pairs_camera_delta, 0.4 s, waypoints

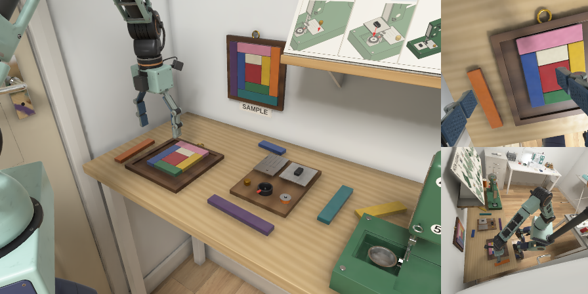R -173 -54 910, 3 86 51, 81 27 -52, 120. Base. Camera 1248, -3 -86 -51

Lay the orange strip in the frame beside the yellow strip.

position x=-83 y=+3 z=+9 rotation rx=-0.3 ry=-1.8 rz=-0.6 | base forward=+0 left=+0 turn_left=+0.0
